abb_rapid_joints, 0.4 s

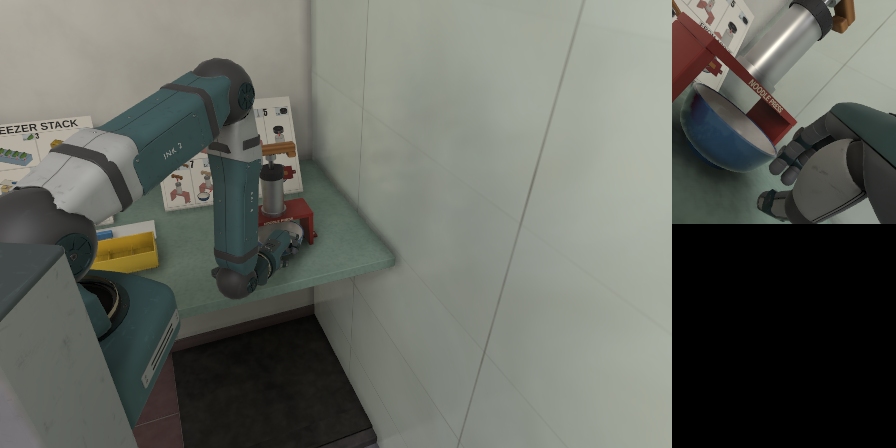R joints 22 72 118 -84 0, 558 -180 865, 57 -22 -79, 73 -29 61, 18, tips 15 30 125, 21 63 125, 4 63 125. Torso joints 761. Base. Camera -315 -331 1525, 84 3 -54, 5 -100 2
MoveAbsJ [21.5,71.6,117.6,-84.2,0.1], vmax, fine, tool0;
g_MoveTo 17.6;
Set_thumb [15.3,30.4,124.6];
Set_index [20.8,62.9,125.2];
Set_middle [4.1,63.1,125.4];
Set_torso [761.3];
Set_base [0.0,0.0,0.0];

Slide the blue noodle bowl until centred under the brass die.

MoveAbsJ [19.8,71.7,115.2,-81.9,0.0], vmax, fine, tool0;
g_MoveTo 17.4;
Set_thumb [15.5,30.0,124.3];
Set_index [20.8,63.0,125.2];
Set_middle [4.2,63.1,124.8];
